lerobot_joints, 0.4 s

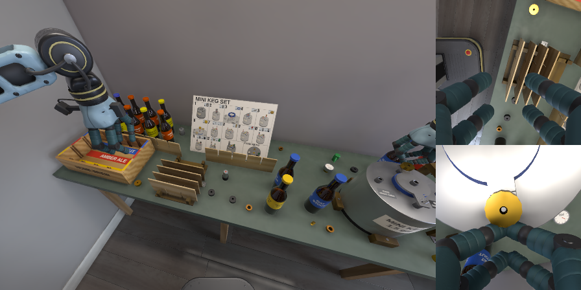R joints 100 58 -111 26 -76 89 85, 482 -646 953, 0 0 -100, 48 88 0, 0, tips 17 -6 127, 19 2 125, -19 5 128, -19 -5 128. L joints 122 61 -104 107 -71 99 47, 440 261 1071, 0 0 -100, 100 0 0, 30, tips 18 23 131, 19 -23 131, -19 -23 131, -19 23 131. Torso joints 668. Base. Head 0 45. Camera 139 -3 1370, 70 0 -71, 0 -100 0
{"right_j1.pos": 100.1, "right_j2.pos": 58.3, "right_j3.pos": -111.5, "right_j4.pos": 26.1, "right_j5.pos": -75.8, "right_j6.pos": 88.8, "right_j7.pos": 85.1, "right_grip.pos": 0, "right_thumb_x.pos": 17.4, "right_thumb_y.pos": -6.0, "right_thumb_z.pos": 126.7, "right_index_x.pos": 18.6, "right_index_y.pos": 1.6, "right_index_z.pos": 125.3, "right_middle_x.pos": -18.6, "right_middle_y.pos": 4.9, "right_middle_z.pos": 127.5, "right_ring_x.pos": -18.6, "right_ring_y.pos": -5.4, "right_ring_z.pos": 127.7, "left_j1.pos": 122.4, "left_j2.pos": 60.6, "left_j3.pos": -103.8, "left_j4.pos": 107.3, "left_j5.pos": -70.9, "left_j6.pos": 99.1, "left_j7.pos": 46.5, "left_grip.pos": 27, "left_thumb_x.pos": 18.4, "left_thumb_y.pos": 23.1, "left_thumb_z.pos": 130.7, "left_index_x.pos": 18.6, "left_index_y.pos": -23.4, "left_index_z.pos": 131.1, "left_middle_x.pos": -18.6, "left_middle_y.pos": -22.6, "left_middle_z.pos": 131.1, "left_ring_x.pos": -18.6, "left_ring_y.pos": 22.6, "left_ring_z.pos": 130.9, "t1.pos": 667.7, "forward.pos": 0.0, "left.pos": 0.0, "turn_left.pos": 0.0, "pan.pos": -0.1, "tilt.pos": 45.0}

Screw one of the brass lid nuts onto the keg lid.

{"right_j1.pos": 101.0, "right_j2.pos": 60.0, "right_j3.pos": -111.8, "right_j4.pos": 28.9, "right_j5.pos": -76.3, "right_j6.pos": 88.6, "right_j7.pos": 86.2, "right_grip.pos": 13, "right_thumb_x.pos": 18.3, "right_thumb_y.pos": -16.5, "right_thumb_z.pos": 131.1, "right_index_x.pos": 18.6, "right_index_y.pos": 16.7, "right_index_z.pos": 131.4, "right_middle_x.pos": -18.6, "right_middle_y.pos": 16.5, "right_middle_z.pos": 131.0, "right_ring_x.pos": -18.6, "right_ring_y.pos": -16.1, "right_ring_z.pos": 131.3, "left_j1.pos": 122.6, "left_j2.pos": 60.9, "left_j3.pos": -103.8, "left_j4.pos": 107.6, "left_j5.pos": -70.9, "left_j6.pos": 99.1, "left_j7.pos": 46.6, "left_grip.pos": 28, "left_thumb_x.pos": 18.4, "left_thumb_y.pos": 23.3, "left_thumb_z.pos": 130.8, "left_index_x.pos": 18.6, "left_index_y.pos": -23.5, "left_index_z.pos": 131.1, "left_middle_x.pos": -18.6, "left_middle_y.pos": -22.9, "left_middle_z.pos": 131.2, "left_ring_x.pos": -18.6, "left_ring_y.pos": 23.5, "left_ring_z.pos": 131.2, "t1.pos": 667.5, "forward.pos": 0.0, "left.pos": 0.2, "turn_left.pos": 0.0, "pan.pos": -0.1, "tilt.pos": 45.0}
